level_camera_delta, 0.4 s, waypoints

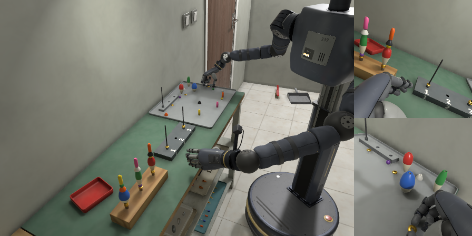R 167 742 1520, -8 93 -37, -99 -4 12, 3, tips 18 33 106, 18 58 108, 7 44 69, -10 40 61, -21 39 55. L 72 644 763, -9 54 84, 100 4 8, 96, tips 15 12 123, 21 -106 124, 4 -106 125, -12 -107 122, -28 -104 102. Base. Camera 755, -3 54 84, 100 5 0

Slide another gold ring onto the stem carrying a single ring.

R480450460500500500497t500501498i500496499m500500498r500501498l500501499 L500500500 B500500500
